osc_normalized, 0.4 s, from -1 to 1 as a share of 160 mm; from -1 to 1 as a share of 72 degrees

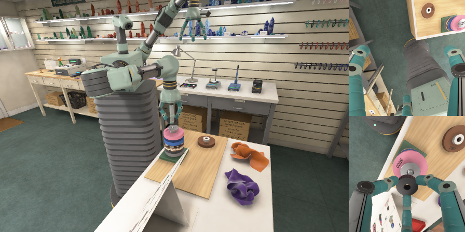R 352 -396 232, 0 0 -100, 95 -33 0, 37, tips 0 -26 147, 24 13 146, -22 13 146. L 453 -31 557, 0 0 -100, 0 -100 0, 142, tips 0 82 147, 71 -41 147, -71 -41 147. Base. Camera 439 -1125 604, -9 89 -44, 100 8 -3

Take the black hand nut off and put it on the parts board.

[-0.134, -0.226, -0.029, -0.003, 0.001, -0.190, 0.69, 0.000, 0.000, 0.000, 0.000, 0.000, 0.000, 0.000, 0.000, 0.000, -0.002, -0.002, 0.000, 0.000, 0.000, 0.000, -1.00, 0.000, 0.000, 0.000, 0.000, 0.000, 0.000, 0.000, 0.000, 0.000, 0.000, 0.000, 0.000]
